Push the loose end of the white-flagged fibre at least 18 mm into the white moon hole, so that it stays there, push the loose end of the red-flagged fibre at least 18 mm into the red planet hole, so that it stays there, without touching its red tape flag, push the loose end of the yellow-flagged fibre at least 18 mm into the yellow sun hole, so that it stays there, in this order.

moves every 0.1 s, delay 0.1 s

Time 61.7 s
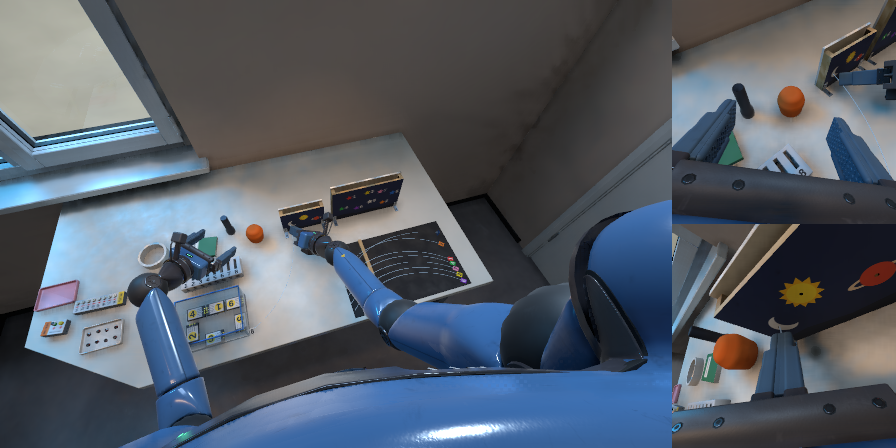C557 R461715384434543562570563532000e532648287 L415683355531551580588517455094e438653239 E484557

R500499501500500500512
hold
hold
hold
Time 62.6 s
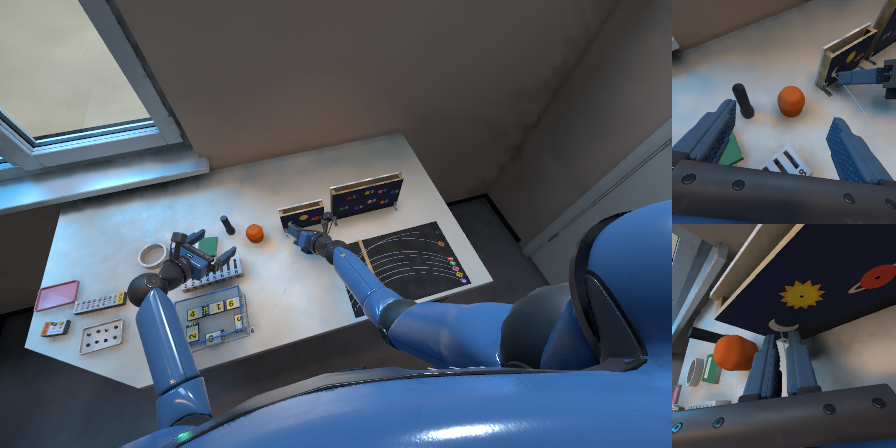C557 R461715384434543562570563532012e532648288 L416683354531551580588517455094e438653239 E484557

R511489494501498500500
R515484493502496500500
R515483492503493498500
R514483492504489497500
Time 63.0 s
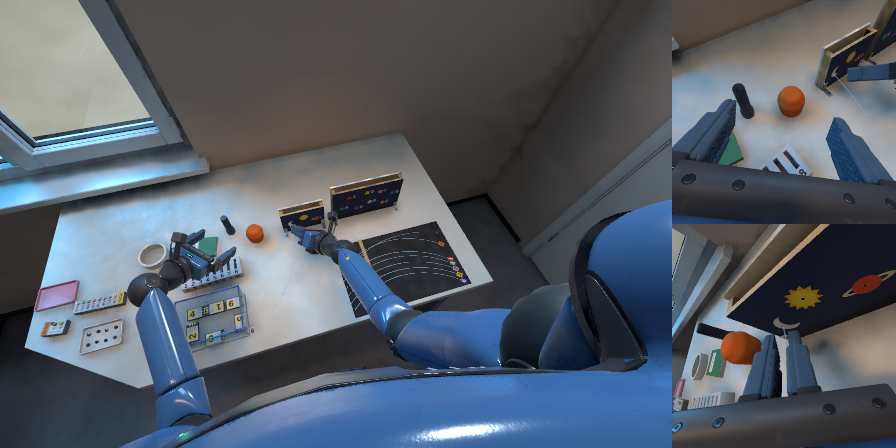C557 R466710382432542560570563535012e537651282 L416683354531551580588517455094e438653239 E484557

R512483493505486497500
R511484493506484496500
R510485492506484496500
R510485492506484496500
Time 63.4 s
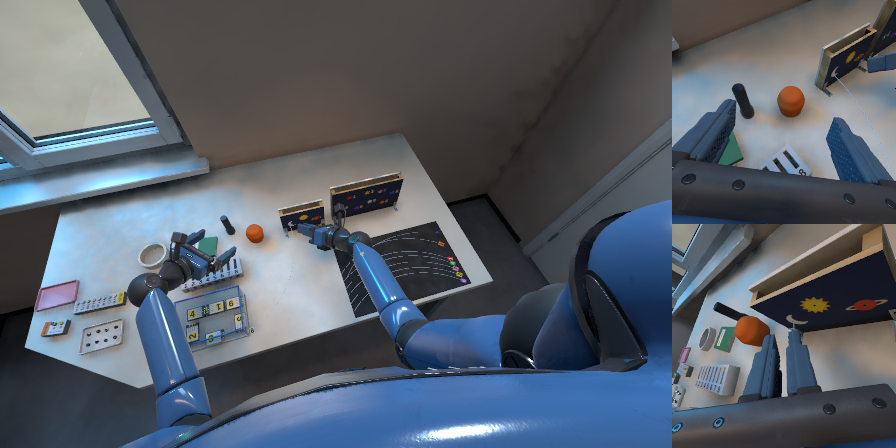C557 R471703379424542549564556553012e541652279 L415683355531551580588517455094e438653239 E484557

R511485493507483496500
R511485493506483496500
R511485493506484496500
R511486492506484496500
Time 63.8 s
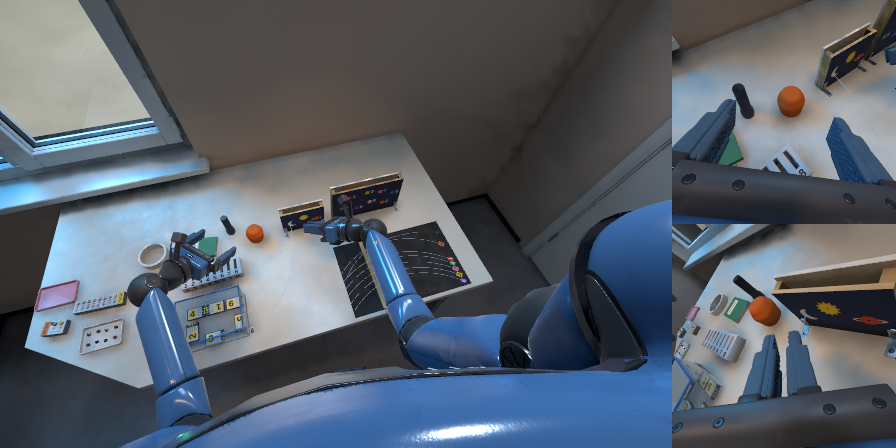C557 R476696375416543533552546572012e542652280 L415683355531551580588517455094e438653239 E484557

R512488492506484496500
R513491492506484496500
R514496491506483496500
R515501491506483496500
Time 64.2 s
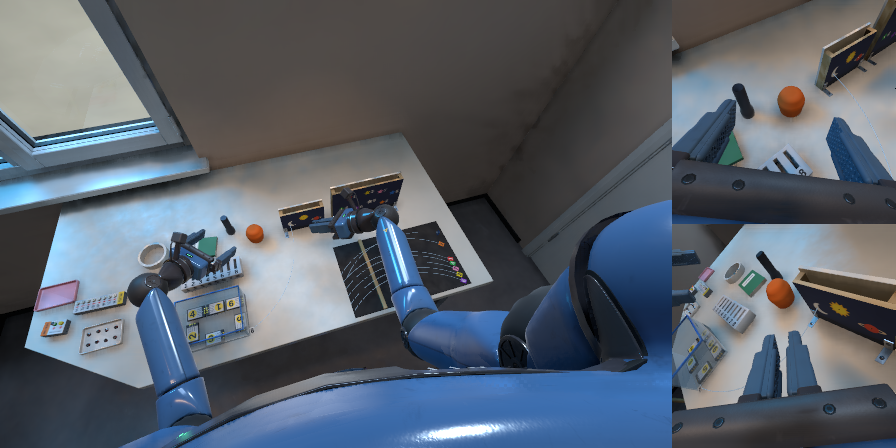C557 R482691372413547516535535587012e544651284 L415683355531551580588517455094e438653239 E484557

R516506491506484496500
R516508491506484495500
R517509491506484495500
R517509490506484496500
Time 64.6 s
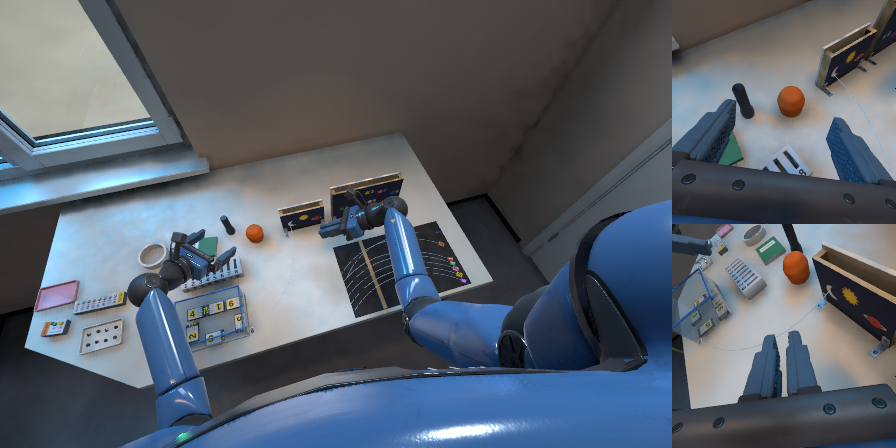C557 R489693367414552499514525596012e545649289 L415683354531551580588517455094e438653239 E484557

R517510490506484496500
R517510490505483495500
R518509491506483495500
R518510491506484495500
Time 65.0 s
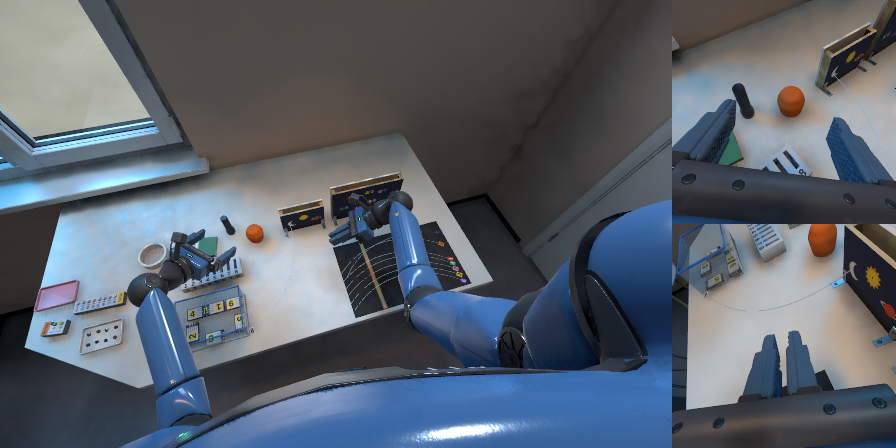C557 R496698363420558483490516598012e546647295 L415683355531551580588517455094e438653239 E484557

R518510491506484495500
R518510491506484496500
R518509491506484496500
R519509491506484495500
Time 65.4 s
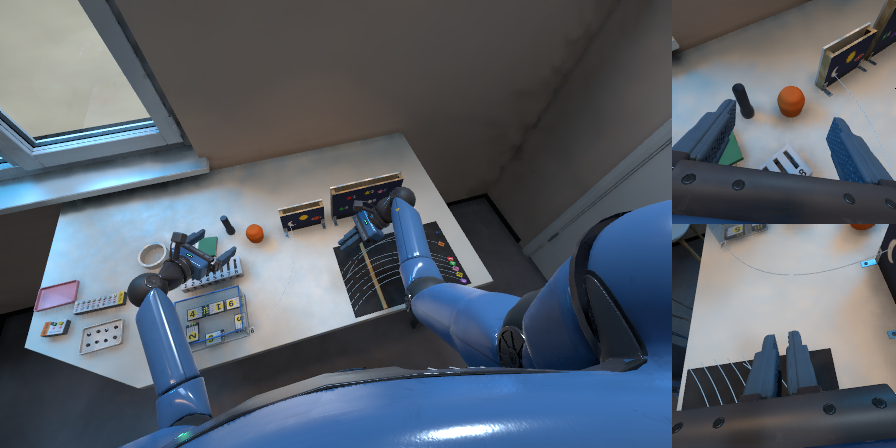C557 R505702359430565470467507594012e546645299 L415683354531551580588517455094e438653239 E484557

R519510492506484495500
R519510492506484495500
R518509493505485496500
R515508494505486496500
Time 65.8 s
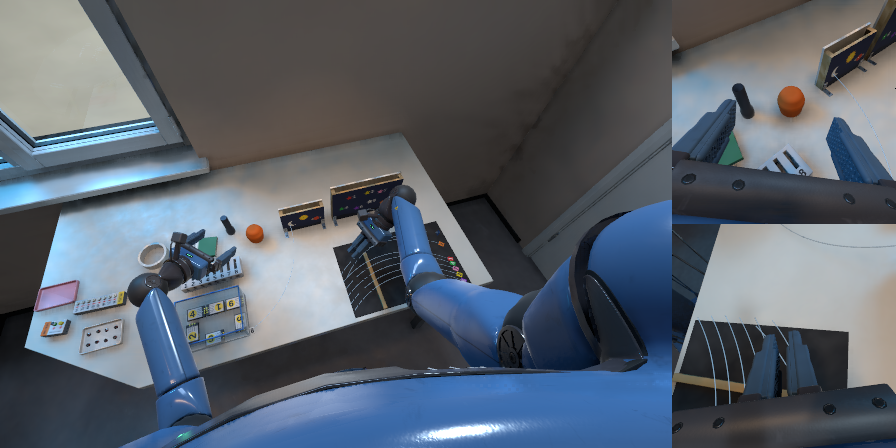C557 R513707355444573461445502584012e547644300 L415683355531551580588517455094e438653239 E484557

R511505495504490497500
R507503496502494498500
R504502498501497499500
hold
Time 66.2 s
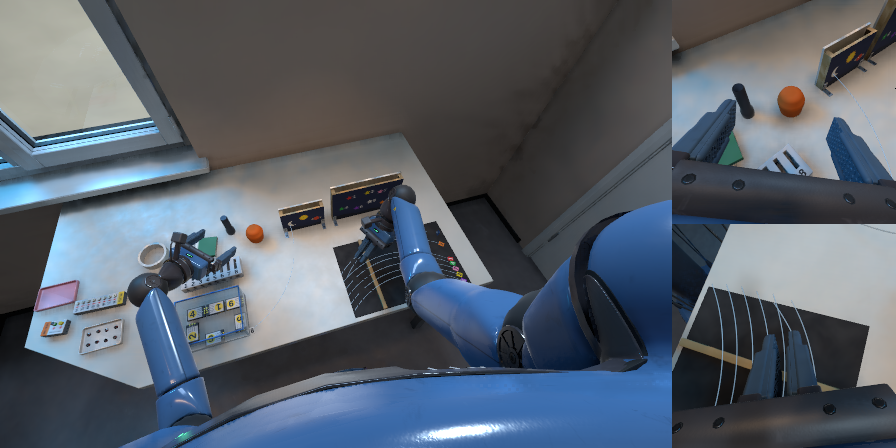C557 R518709353453577457433500574012e546644300 L415683354531551580588517455094e438653239 E484557

hold
R498502498500501500496
R495504495
R492507491500502500500
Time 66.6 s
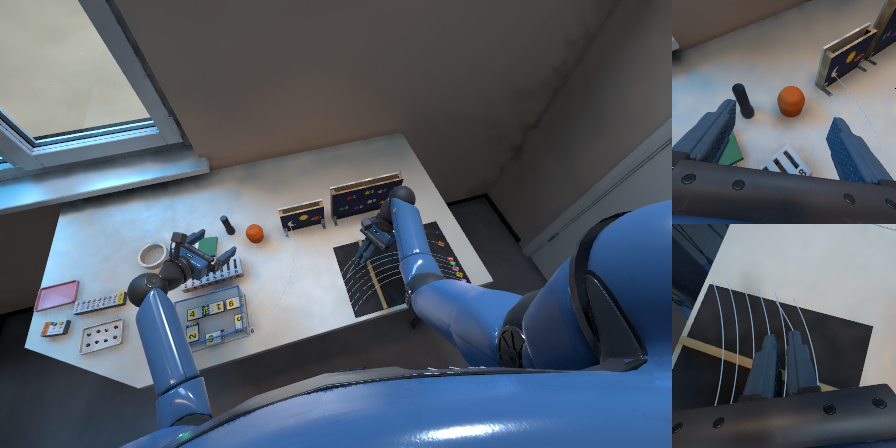C557 R518710352454578457433500574012e546645300 L415683354531551580588517455094e438653239 E484557

R490509488500504500500
R492508489
R495505493500502500500
R497503497
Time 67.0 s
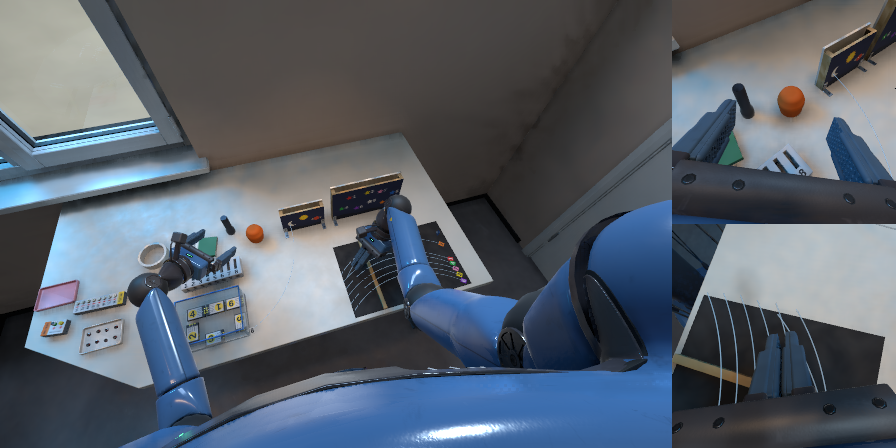C557 R514714348452578459435501576006e546647295 L416683355531551580588517455094e438653239 E484557

hold
hold
hold
R500503500
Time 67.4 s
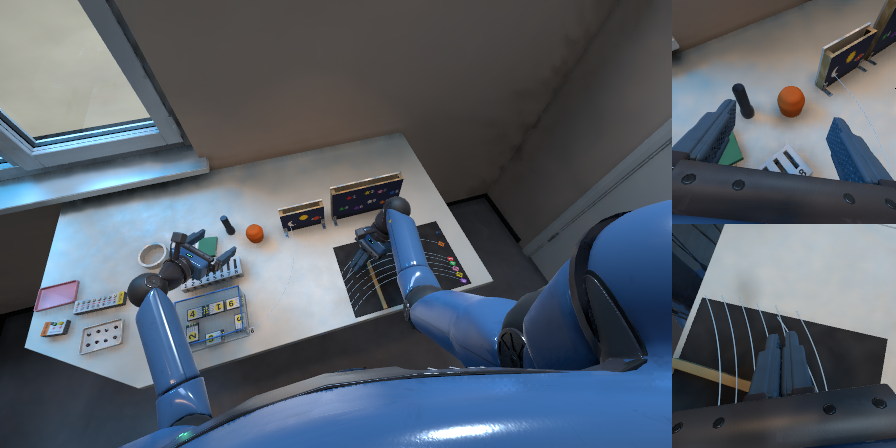C557 R514714348452578459436501577006e545647294 L415683354531551580588517455094e438653239 E484557

R500506500
R500509500
R500510500
R500509500
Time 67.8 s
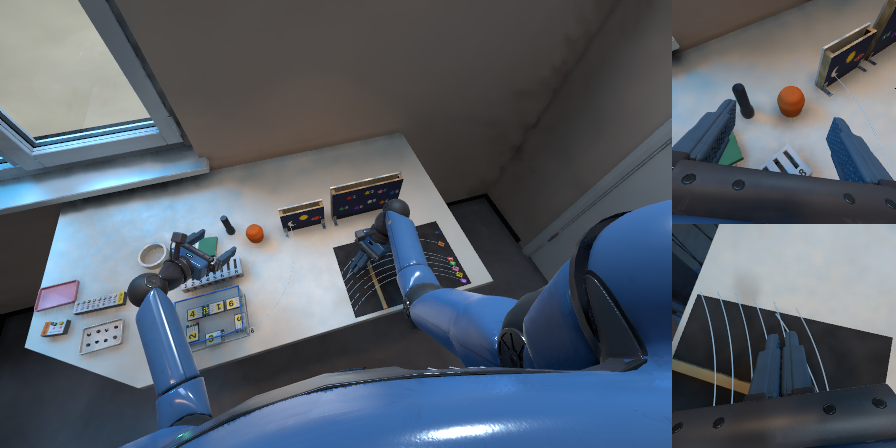C557 R514718348452578459436501577006e545647296 L415683355531551580588517455094e438653239 E484557

R500507500
R500504500
hold
hold
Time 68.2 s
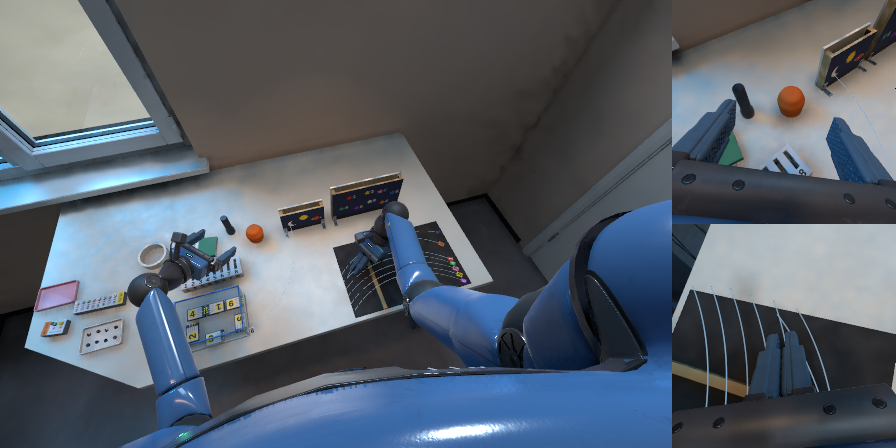C557 R514720348452578459436501577006e545646297 L415683354531551580588517455094e438653239 E484557

R501500499501500500494
hold
hold
hold
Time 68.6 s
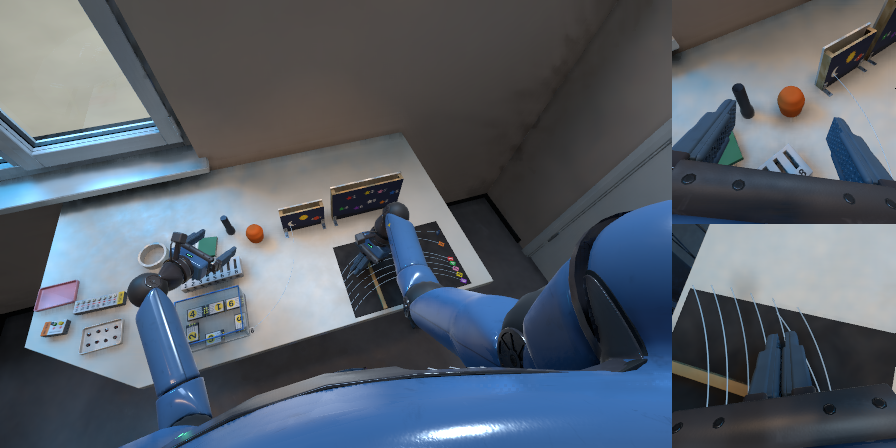C557 R514720347452578460436500577004e545646296 L415683354531551580588517455094e438653239 E484557

hold
hold
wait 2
R501500498
R502500497
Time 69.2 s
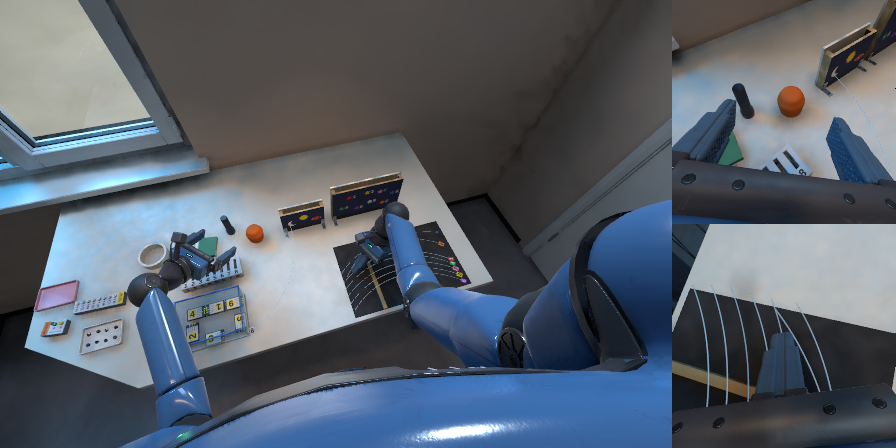C557 R514720347452578460436500577000e545646296 L415683355531551580588517455094e438653239 E484557

R503499497
R502494498
R501489499
R501485501
